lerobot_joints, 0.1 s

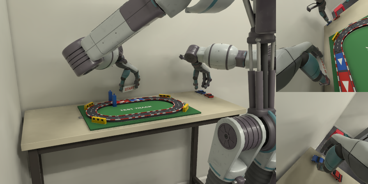R joints 46 32 -50 86 12 -104 112, 719 -297 43, 9 1 -100, 21 -98 1, 45, tips 21 26 153, 30 91 155, 6 91 155. L joints 51 40 -53 85 73 -56 -42, 735 185 80, 16 7 -98, -39 92 0, 96, tips 22 -1 154, 31 -112 156, 4 -123 154. Torso joints 569. Base. Camera -653 627 418, 91 -33 -25, -34 -94 -1
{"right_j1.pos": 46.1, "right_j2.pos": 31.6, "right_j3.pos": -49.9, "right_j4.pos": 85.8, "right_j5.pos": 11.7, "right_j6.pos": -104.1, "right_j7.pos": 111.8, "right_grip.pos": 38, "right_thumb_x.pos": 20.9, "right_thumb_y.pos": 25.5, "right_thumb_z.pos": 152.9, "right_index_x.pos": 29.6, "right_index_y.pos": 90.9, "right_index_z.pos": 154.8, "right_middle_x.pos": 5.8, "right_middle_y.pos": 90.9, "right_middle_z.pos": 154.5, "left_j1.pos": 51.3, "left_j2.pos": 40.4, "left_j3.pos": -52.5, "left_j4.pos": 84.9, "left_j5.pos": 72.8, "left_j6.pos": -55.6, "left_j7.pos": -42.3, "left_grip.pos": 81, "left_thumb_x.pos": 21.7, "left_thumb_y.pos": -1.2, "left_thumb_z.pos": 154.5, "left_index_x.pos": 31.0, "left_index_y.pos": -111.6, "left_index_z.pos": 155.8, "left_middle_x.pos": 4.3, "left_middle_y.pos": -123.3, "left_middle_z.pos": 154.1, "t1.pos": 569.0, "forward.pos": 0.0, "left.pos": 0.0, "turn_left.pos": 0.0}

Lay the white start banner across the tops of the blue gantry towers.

{"right_j1.pos": 46.2, "right_j2.pos": 31.6, "right_j3.pos": -49.9, "right_j4.pos": 85.8, "right_j5.pos": 11.6, "right_j6.pos": -104.1, "right_j7.pos": 111.8, "right_grip.pos": 38, "right_thumb_x.pos": 21.0, "right_thumb_y.pos": 25.3, "right_thumb_z.pos": 152.9, "right_index_x.pos": 29.6, "right_index_y.pos": 90.1, "right_index_z.pos": 155.1, "right_middle_x.pos": 5.8, "right_middle_y.pos": 91.0, "right_middle_z.pos": 154.5, "left_j1.pos": 48.5, "left_j2.pos": 44.6, "left_j3.pos": -50.7, "left_j4.pos": 93.1, "left_j5.pos": 59.6, "left_j6.pos": -54.8, "left_j7.pos": -17.1, "left_grip.pos": 68, "left_thumb_x.pos": 20.7, "left_thumb_y.pos": -16.2, "left_thumb_z.pos": 154.5, "left_index_x.pos": 29.0, "left_index_y.pos": -109.7, "left_index_z.pos": 155.8, "left_middle_x.pos": 6.3, "left_middle_y.pos": -109.3, "left_middle_z.pos": 154.1, "t1.pos": 569.0, "forward.pos": 0.1, "left.pos": 0.0, "turn_left.pos": 0.0}
